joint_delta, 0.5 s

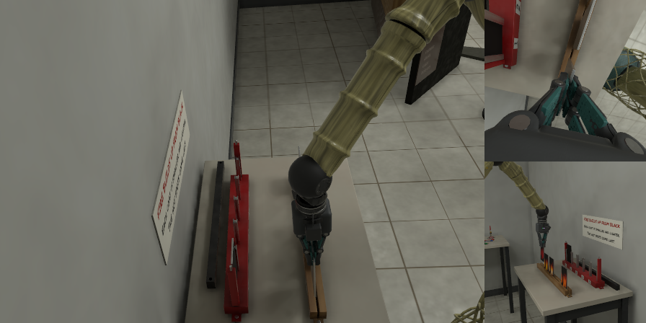R joints 141 -9 35 100 -19 -46 123, 651 144 178, -5 0 -100, -97 -24 5, 3. Torso joints 626. Base. Camera 578 829 1009, 24 -74 -63, -96 -25 -7

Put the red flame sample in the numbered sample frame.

R500539488420487428455497 T499
